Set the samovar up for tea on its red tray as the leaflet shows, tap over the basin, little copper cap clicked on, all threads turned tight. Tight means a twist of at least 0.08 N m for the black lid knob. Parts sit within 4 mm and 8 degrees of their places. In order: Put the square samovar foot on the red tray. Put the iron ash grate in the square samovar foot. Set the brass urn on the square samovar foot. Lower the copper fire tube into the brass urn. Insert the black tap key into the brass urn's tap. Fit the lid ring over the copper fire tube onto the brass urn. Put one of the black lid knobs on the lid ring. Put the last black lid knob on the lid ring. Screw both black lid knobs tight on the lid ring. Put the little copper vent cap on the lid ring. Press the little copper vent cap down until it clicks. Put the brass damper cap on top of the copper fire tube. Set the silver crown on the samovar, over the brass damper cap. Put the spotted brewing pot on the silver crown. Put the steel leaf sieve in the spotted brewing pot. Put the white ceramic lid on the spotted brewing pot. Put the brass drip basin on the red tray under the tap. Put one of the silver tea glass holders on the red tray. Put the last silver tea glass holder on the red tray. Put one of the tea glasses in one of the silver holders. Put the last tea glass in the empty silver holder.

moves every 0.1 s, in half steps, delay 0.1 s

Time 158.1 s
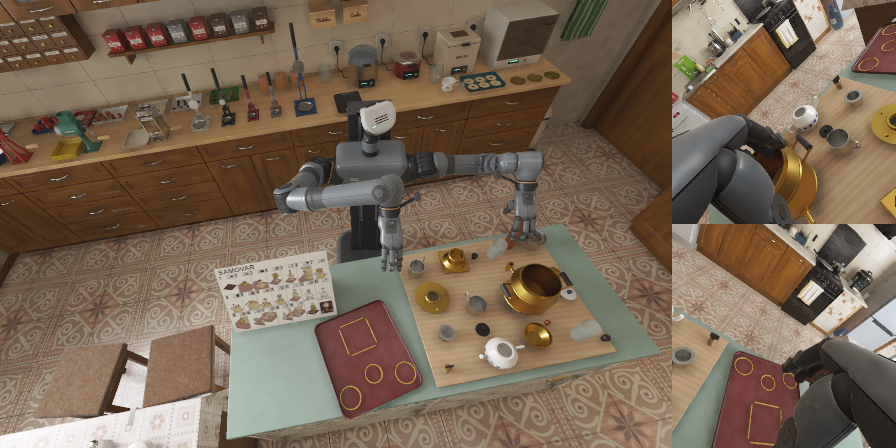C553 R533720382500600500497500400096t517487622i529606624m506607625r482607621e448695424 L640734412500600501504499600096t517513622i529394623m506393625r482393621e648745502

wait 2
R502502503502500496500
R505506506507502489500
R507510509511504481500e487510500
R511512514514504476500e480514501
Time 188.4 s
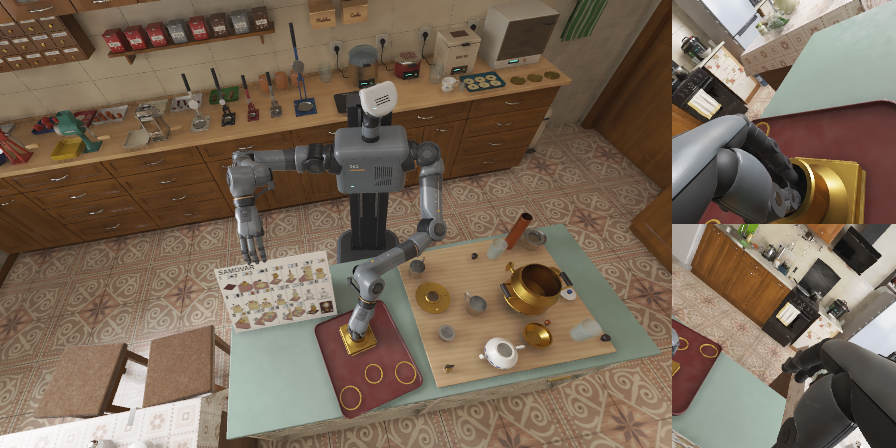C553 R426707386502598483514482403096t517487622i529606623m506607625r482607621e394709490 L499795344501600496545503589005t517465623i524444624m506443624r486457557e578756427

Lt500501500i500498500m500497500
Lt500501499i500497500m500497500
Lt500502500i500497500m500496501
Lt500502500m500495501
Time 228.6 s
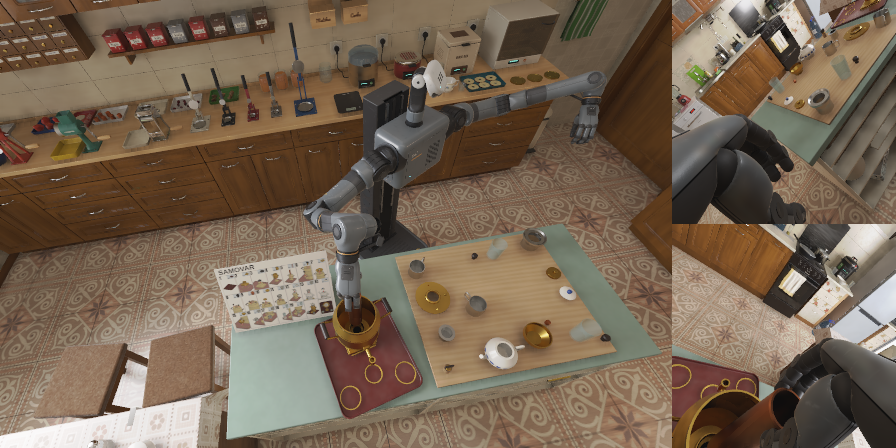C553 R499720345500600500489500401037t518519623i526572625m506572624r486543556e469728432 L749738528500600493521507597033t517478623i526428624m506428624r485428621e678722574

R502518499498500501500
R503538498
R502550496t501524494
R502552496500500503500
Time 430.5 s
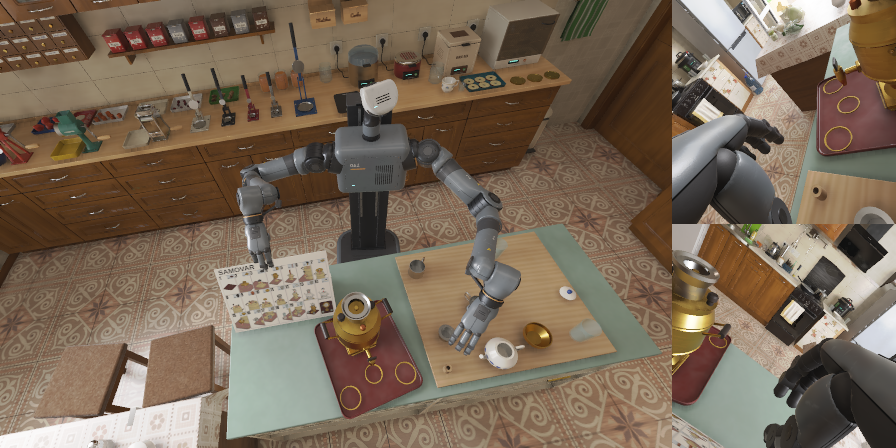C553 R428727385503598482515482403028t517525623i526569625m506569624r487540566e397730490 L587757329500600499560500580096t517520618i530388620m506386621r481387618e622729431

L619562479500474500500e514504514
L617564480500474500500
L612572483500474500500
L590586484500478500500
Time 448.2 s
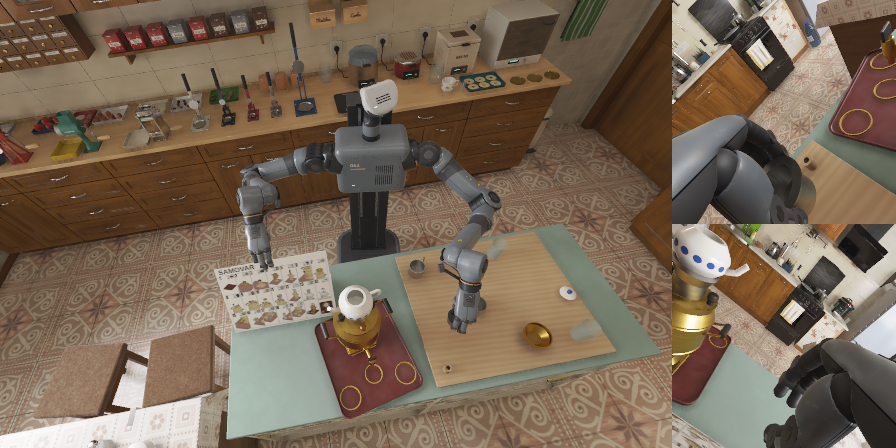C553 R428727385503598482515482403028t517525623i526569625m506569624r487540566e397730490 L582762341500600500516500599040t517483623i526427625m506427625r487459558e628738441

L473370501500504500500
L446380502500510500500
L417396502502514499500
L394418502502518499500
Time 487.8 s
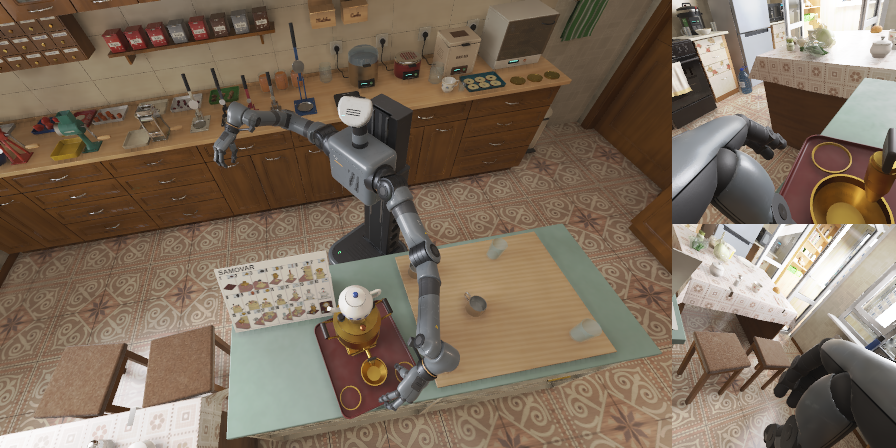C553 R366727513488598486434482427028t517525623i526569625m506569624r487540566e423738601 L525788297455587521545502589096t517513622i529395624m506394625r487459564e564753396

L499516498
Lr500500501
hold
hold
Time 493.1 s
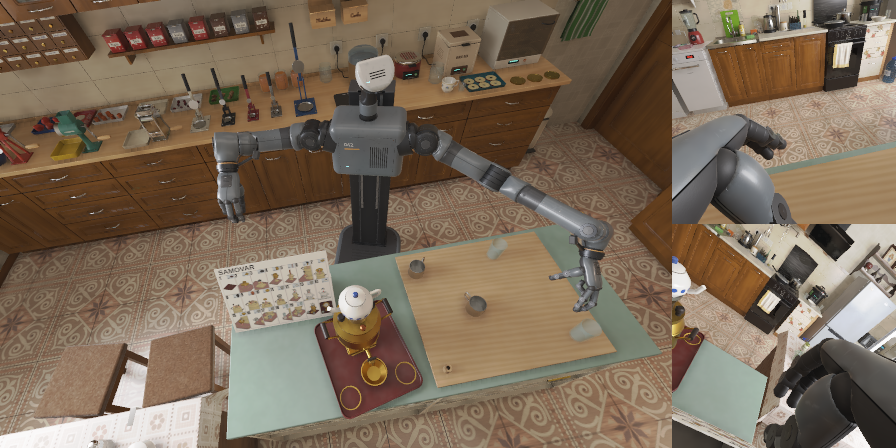C553 R413692406501598482503482402028t517525623i526569625m506569624r487540566e392702511 L677758359453587484471501596096t517513622i529395624m506394625r487460567e635718456

B499500516
R495500504 L496498498500502500500
hold
hold
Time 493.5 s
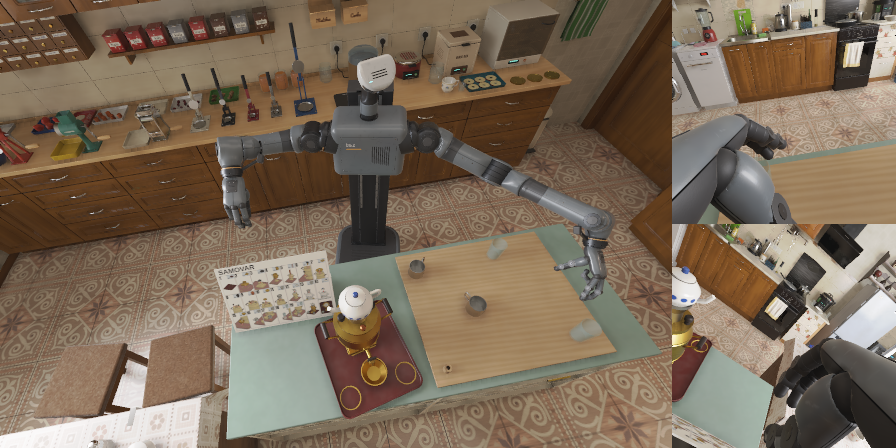C553 R417692402501598482507482402028t517525623i526569625m506569624r487540566e393702504 L683757365453587483468502595096t517513622i529395624m506394625r487460567e638718462

hold
hold
hold
L476506509498514497500t500496501i500503501m500504500
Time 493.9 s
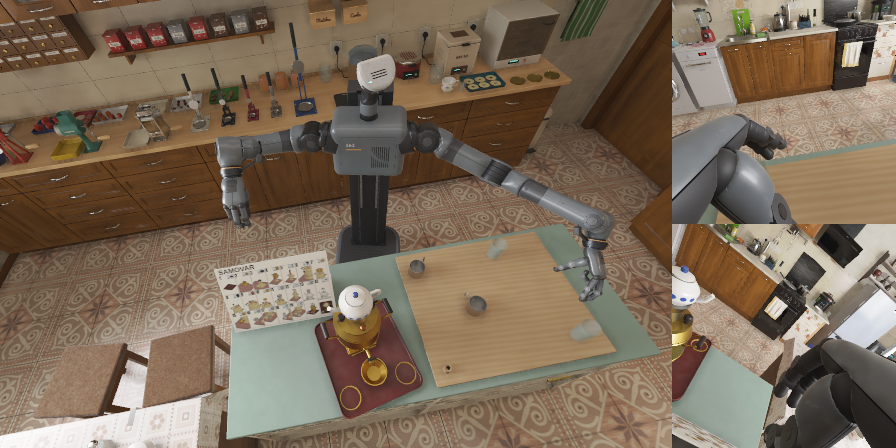C553 R416692402501598482506482402028t517525623i526569625m506569624r487540566e393703505 L682757365453587483468501595096t517513622i529395624m506394625r487460567e638718462

L447512520495532494500t500491502i499509501m500509500
L417520531493550491500t500490501i499511501m500512500
L396524537490564490500i500505500m500505500
L384528541487570490500t500496500i500503500m500505500
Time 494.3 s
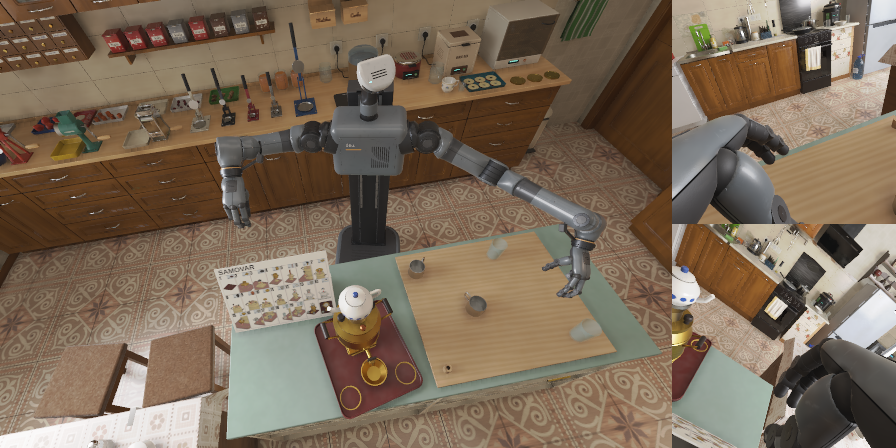C553 R416692402501598482506482402028t517525623i526569625m506569624r487540566e393703505 L672760369455589490489506599085t517505624i528404625m506402625r487460567e638723468

L380528542487572490500i500501500m500502500
L377528545487574490500t500490501i500505500m500506500r500500498
L377530545485574491500t499499500i500499500m500501500r500501500
L377530545485574494500t500492500i500502500m500504500r500500499e488524514
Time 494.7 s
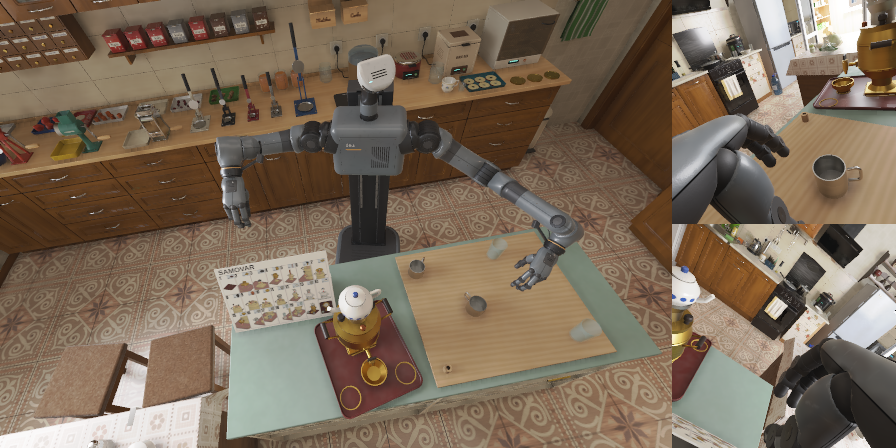C553 R416692402501598482506482402028t517525623i526569625m506569624r487540566e393703505 L643767380462592506548515586073t517497624i528408625m506408625r487460566e636732475

L377530545485574494500t500503500i500499500m500498500r500500501
L377530545485574497500t500503500i500501500
L377530545485574497500m500498500
L377528545483574498500
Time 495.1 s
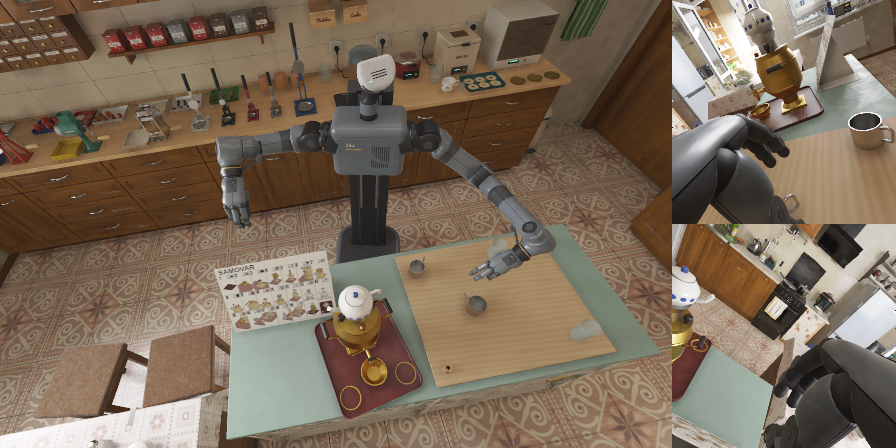C553 R416692402501598482506482402028t517525623i526569625m506569624r487540566e393703505 L617774390471595513586520547075t517499624i528407625m506407625r487460566e633737478

L375530546484574500500
L377530547484574500500
L378528546483574501500
L381528544483570504500e480510472
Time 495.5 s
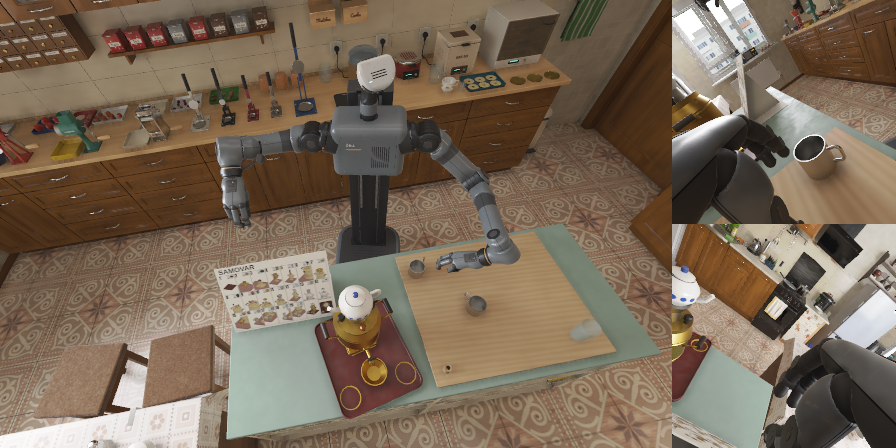C553 R416692402501598482506482402028t517525623i526569625m506569624r487540566e393703505 L591780400480597514597521492076t517499624i528407625m506407625r487460567e629742476

L389526540485566504500e489498468
L414520533490552503500e489498468
L443514522493536503500
L472506512497518502500
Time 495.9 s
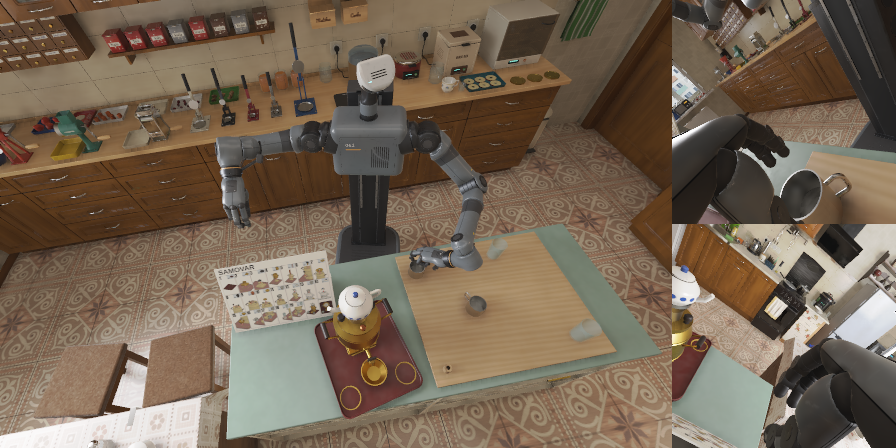C553 R416692402501598482506482402028t517525623i526569625m506569624r487540566e393703505 L571785408484598512585520451076t517499624i528407625m506407625r487460567e626743470

L491502505
hold
hold
hold
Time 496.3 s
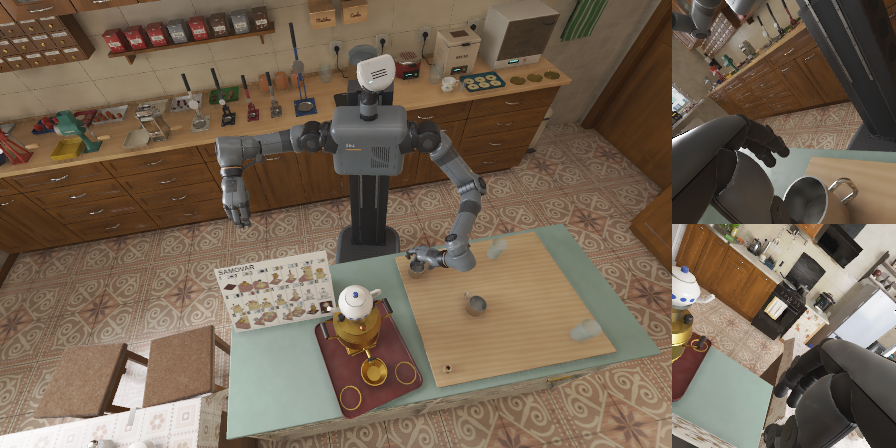C553 R416692402501598482506482402028t517525623i526569625m506569624r487540566e393703505 L568786409484598512581520444076t517499624i528407625m506407625r487460567e624744468

hold
hold
L499500498
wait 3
L497524502498502501500
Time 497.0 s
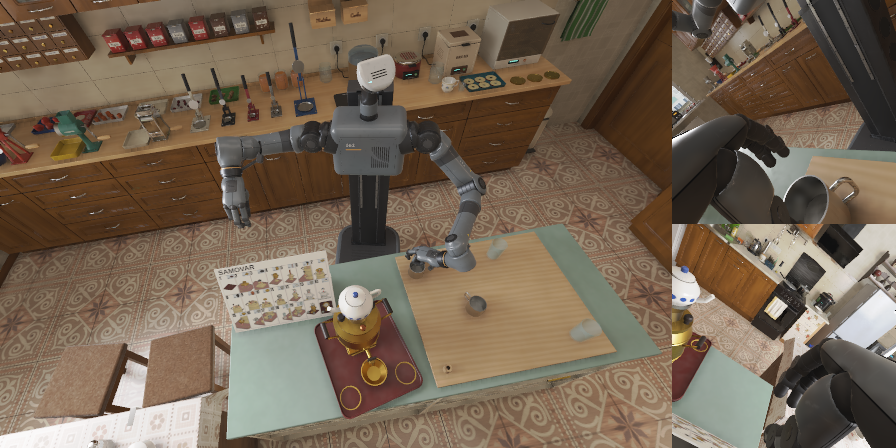C553 R416692402501598482506482402028t517525623i526569625m506569624r487540566e393703505 L568786409484598512581520445076t517499624i528407625m506407625r487460567e624744468

L495548504500502503500
L495554504
L498546501
L500528500
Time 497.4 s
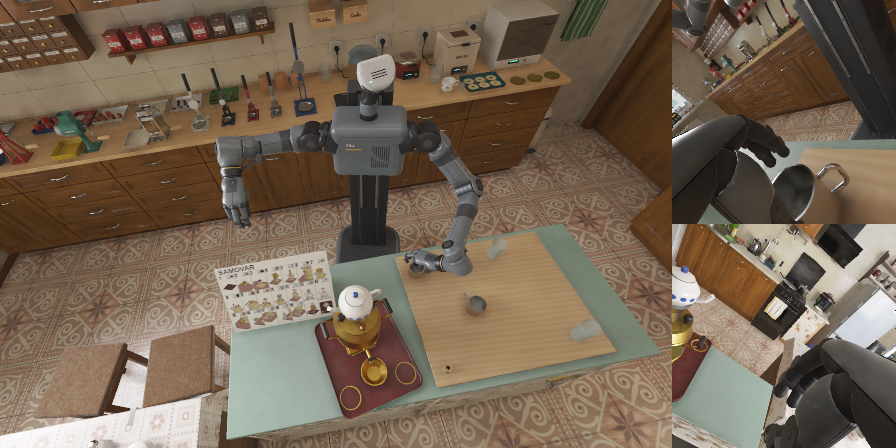C553 R416692402501598482506482402028t517525623i526569625m506569624r487540566e393703505 L567796410483598513580522444076t517499624i528407625m506407625r487460567e622746469

hold
hold
hold
L500502500t500497500i500503500m500505500
L500504500
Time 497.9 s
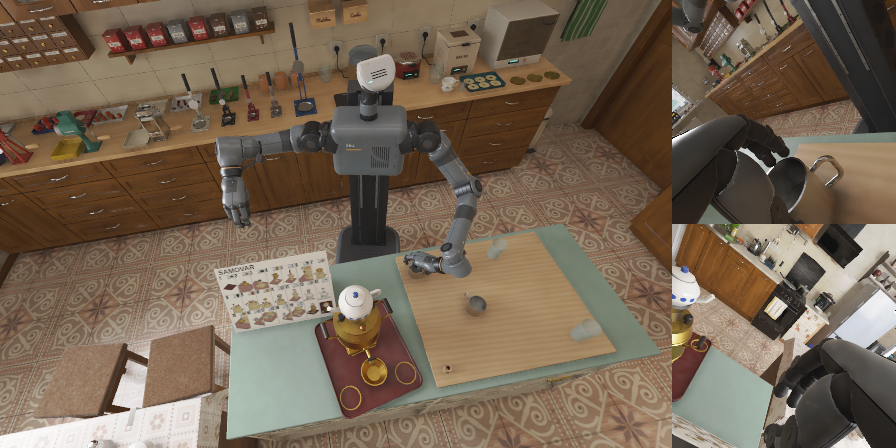C553 R416692402501598482506482402028t517525623i526569625m506569624r487540566e393703505 L567798410483598512580521444076t517499624i528407625m506407625r487460567e621747469

Li500503500m500505500
Lt500498500i500503500m500505500
Lt500497500i500503500m500505500
Li500504500m500505500
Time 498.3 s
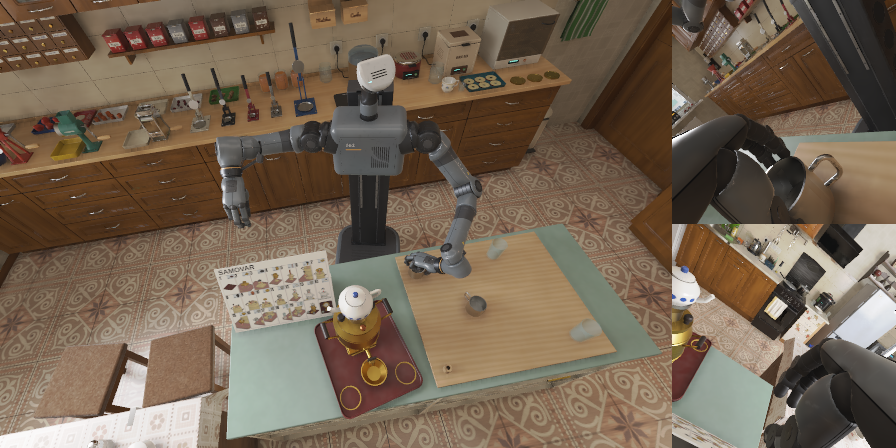C553 R416692402501598482506482402028t517525623i526569625m506569624r487540566e393703505 L567798410483598512580521444067t517496624i527411625m506414625r487460567e621747469

Li500504500m500505500
Lt500502500i500504500m500499500
Li500504500m500499500
Li500504500
L500498500t500502500i500504500
L500490500i500499500
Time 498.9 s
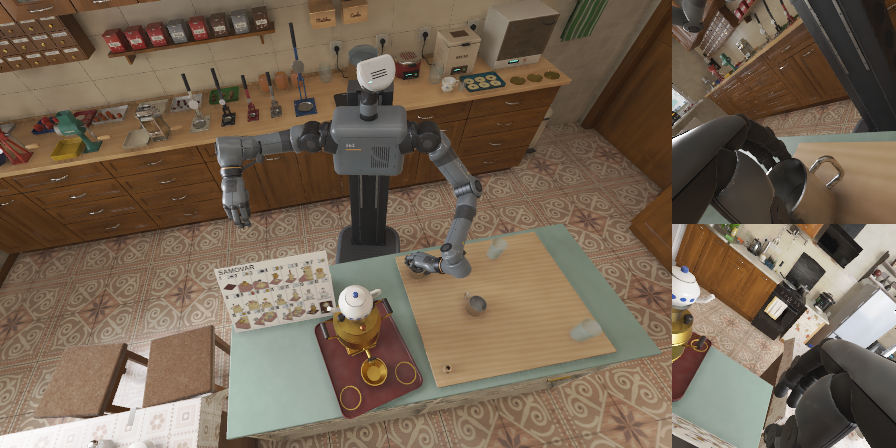C553 R416692402501598482506482402028t517525623i526569625m506569624r487540566e393703505 L567798410483598512580521444064t517497624i527417625m506415625r487460567e621747469

L500470500t500494500i500502499m500504499r500500499
L500446500t500486500i500505499m500507499r500500497
L500416500t501480499i499508499m500509498e530466489
L500392500t501482499i499509500m500509499r500500497e537452483
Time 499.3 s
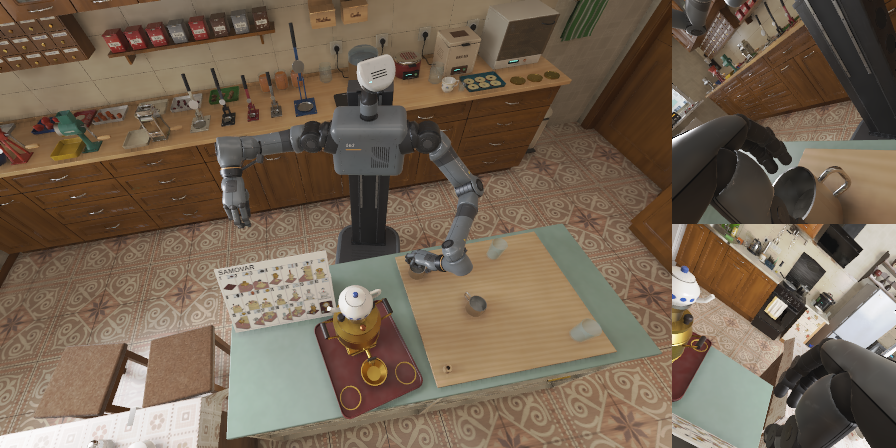C553 R416692402501598482506482402028t517525623i526569625m506569624r487540566e393703505 L567792410483598512580521444057t517493624i527420624m506418624r487460565e623746469

L500380500t501485498i499511499m500511499r500500497e535446480
L500416500t499502500i500500501m500499502r500500503e525458483
L500466500t499501501i500502501m500502502
Lt499500501i500502501m500503501
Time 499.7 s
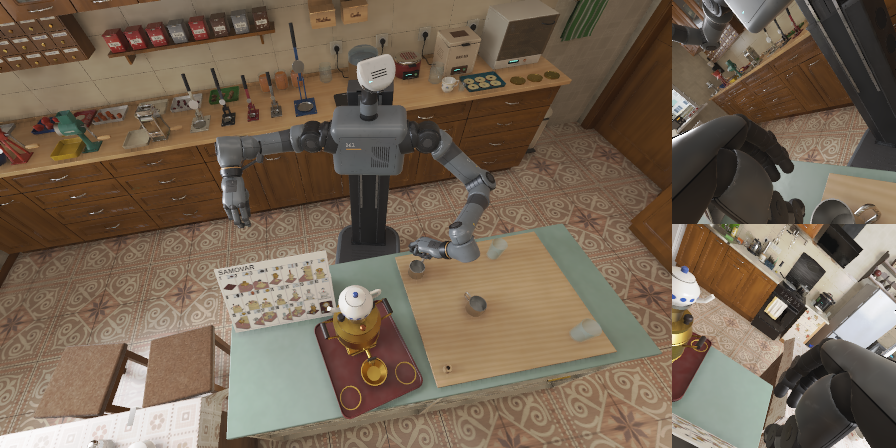C553 R416692402501598482506482402028t517525623i526569625m506569624r487540566e393703505 L567770409483598512580521444029t518475623i526431624m506429623r487460563e630735465

Li500505500m500505500
L500500500500500500500t500494500i499506500m500506500
Lt500494500i499506500m500505500
Li499506500m500505500
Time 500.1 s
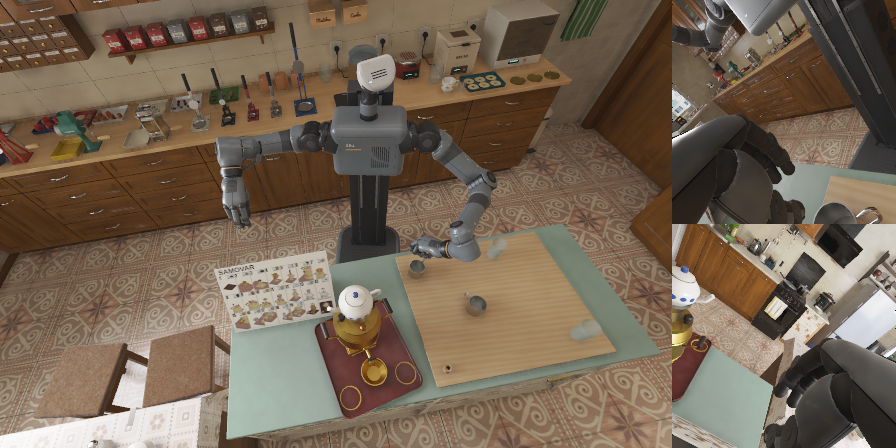C553 R416692402501598482506482402028t517525623i526569625m506569624r487540566e393703505 L567769410483598512580521444026t517475624i525433625m506432625r487460566e630735465

Lt500495500i499506500m500505500
Lt500495500i499506500m500505500
Lt500495500i499506500m500505500
Lt500495500i499507500m500506500
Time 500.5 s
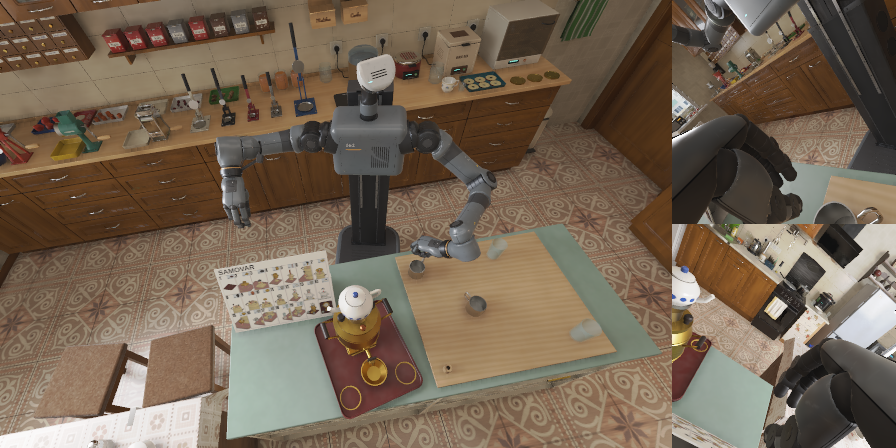C553 R416692402501598482506482402028t517525623i526569625m506569624r487540566e393703505 L567769410483598512580521444013t517469624i525441625m506438625r487460566e630735465

L503500498500498500500t500502500i500497500m500498500
L520506484500484497500t500509500i501488500m500491500
L541514468501468494500t500515500i502483500m500484500
L564522446501448492500t500517500i502481500m500482500
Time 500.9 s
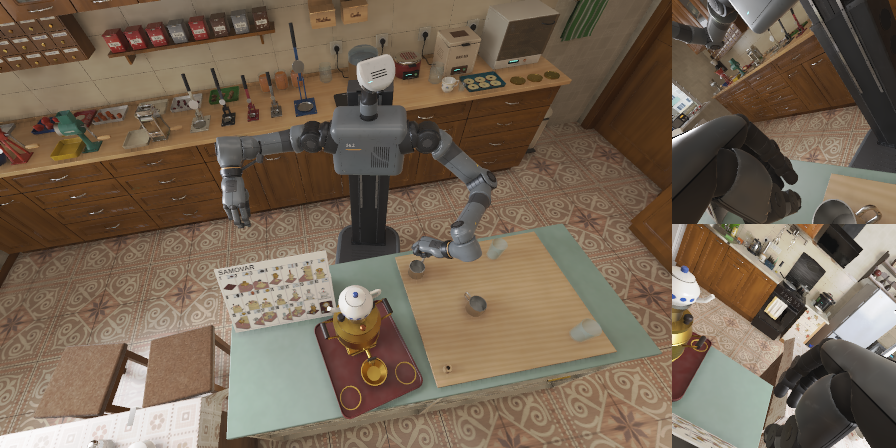C553 R416692402501598482506482402028t517525623i526569625m506569624r487540566e393703505 L568770408483598512583520448012t517468624i525441625m506438625r487460566e631735466

L582526429500434490500t500518500i502481500m500482500
L594530422501426489500t500519500i502481500m500482500
L594530420501422489500t500516499i502484499m500485499
L593530418500422487500
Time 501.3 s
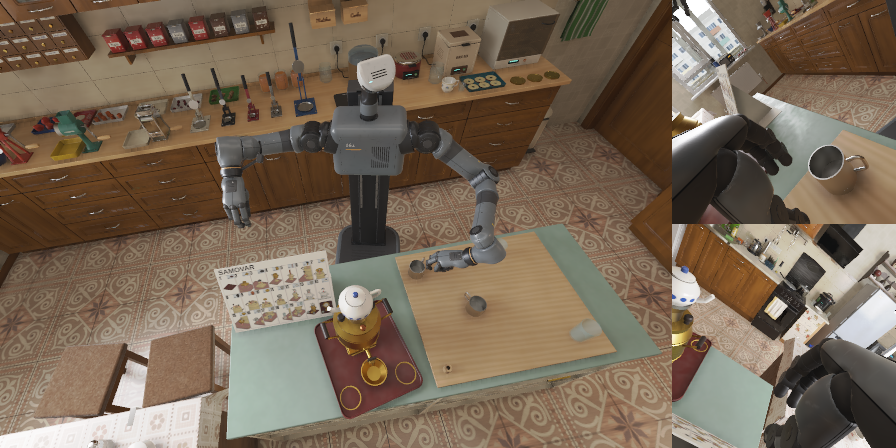C553 R417692402501598482506482402028t517525623i526569625m506569624r487540566e393703505 L585775394487599506599514491056t517489624i527417626m506416625r487460566e634733471

L594530420502424486500m500496500
L593530421500424487500t500502500
L585528424500430487500
L565522440500444490500
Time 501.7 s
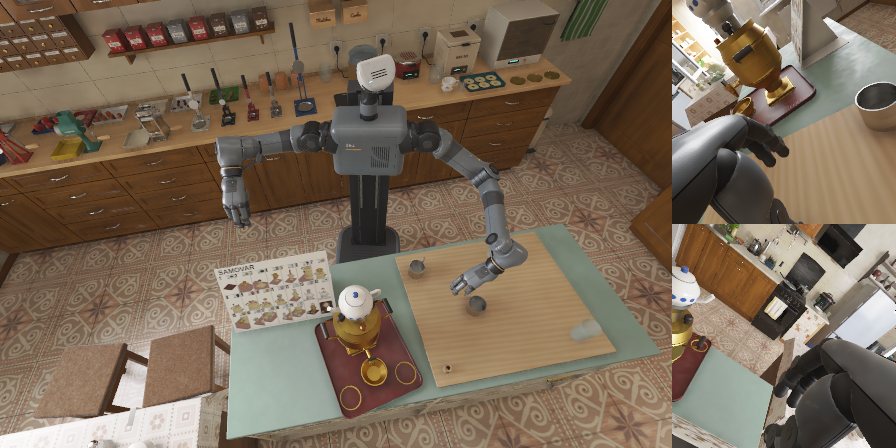C553 R416692402501598482506482402028t517525623i526569625m506569624r487540566e393703505 L603781378493600502592505540075t517499623i528407624m506407624r487460566e635733472

L544514459498462491500
L522508480498480494500
hold
L499500498
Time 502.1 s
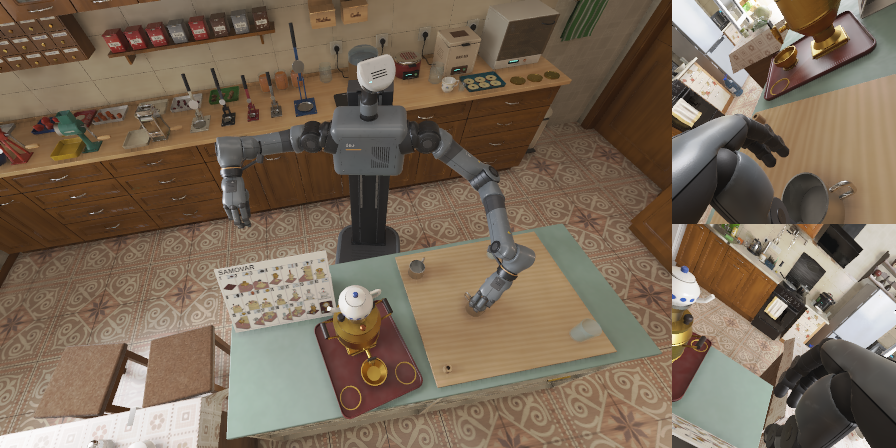C553 R416692402501598482506482402028t517525623i526569625m506569624r487540566e393703505 L616786367499600501571500571076t517500623i528407624m506407625r487460566e634733470

hold
hold
hold
L500526503
L500550503
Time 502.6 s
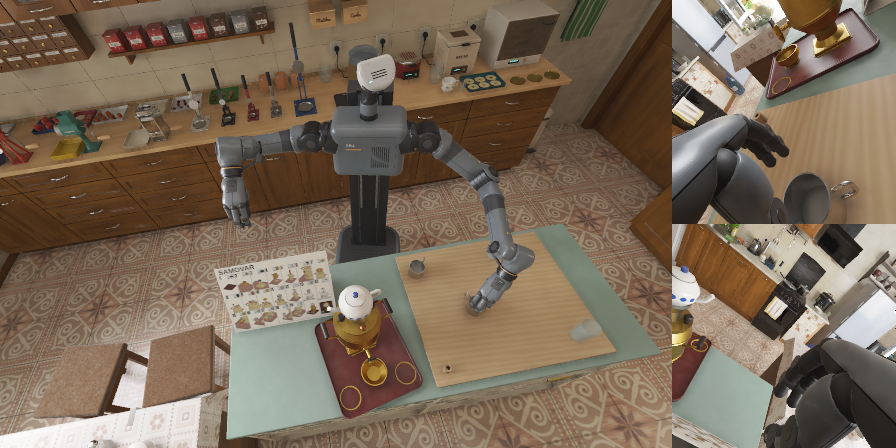C553 R416692402501598482506482402028t517525623i526569625m506569624r487540566e393703505 L616786366500600501570500571076t517500623i528407624m506407625r487460566e634733470

L501558502
L500548500
L500528500
hold
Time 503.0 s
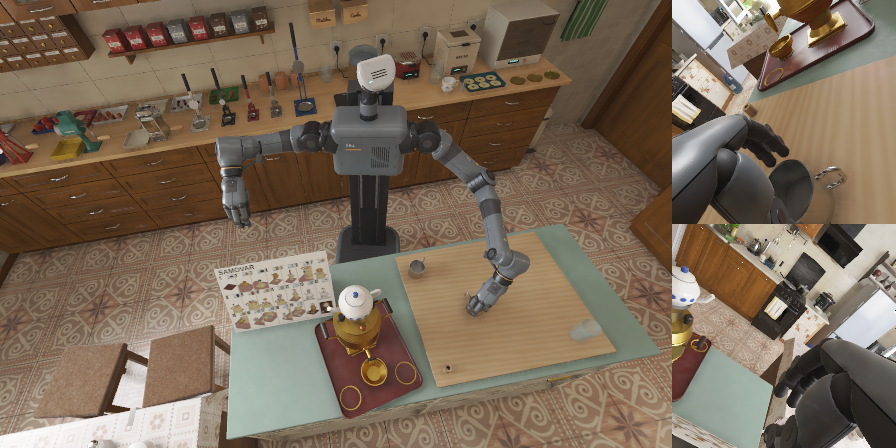C553 R416692402501598482506482402028t517525623i526569625m506569624r487540566e393703505 L616797367500600501570500571076t517500623i528407624m506407625r487460566e631737469

L500500500
hold
Lt500497500i500504500m500503500
L500502500t500494500i499506500m500505500
